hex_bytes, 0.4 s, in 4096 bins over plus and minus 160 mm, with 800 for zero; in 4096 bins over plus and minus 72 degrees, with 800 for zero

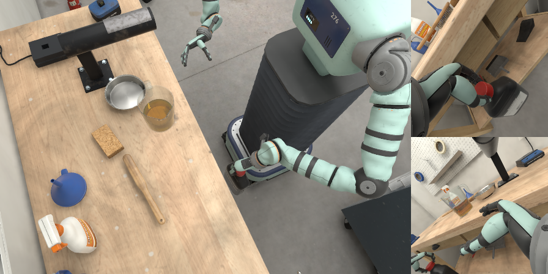R -7 961 714, 21 14 -97, -98 0 -22, 81, tips 13 -10 103, 18 88 104, 4 89 105. L 161 1097 312, 3 100 -1, 97 -3 25, 32, tips 12 -16 105, 16 -60 105, 4 -60 106. Camera 1875, 2 93 38, 100 -3 0

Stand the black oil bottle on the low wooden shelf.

5F37F884980480680F00080080080080080080080080080080A801A107F9801801CB1800800800800800800800800800
